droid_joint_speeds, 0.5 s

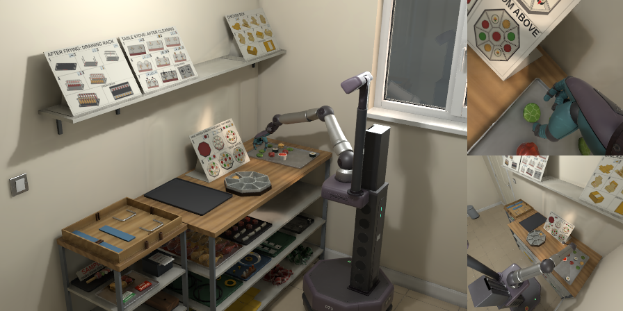R joints 35 56 37 60 -16 37 -25, 740 -140 56, 0 0 -100, 97 23 0, 31, tips 15 15 124, 15 78 125, 6 43 74, -10 40 66, -22 39 59. Torso joints 608. Base. Camera -1119 2803 1406, 53 -76 -37, -82 -57 0

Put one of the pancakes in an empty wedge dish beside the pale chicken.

[-0.02, 0.05, -0.02, 0.03, -0.01, -0.08, 0.01, 0.64, 0.000, -0.003, 0.000, 0.000, 0.005, 0.000, 0.000, 0.000, 0.000, 0.000, 0.000, 0.000, 0.000, 0.000, 0.000, 0.000, 0.000, 0.000, 0.000]
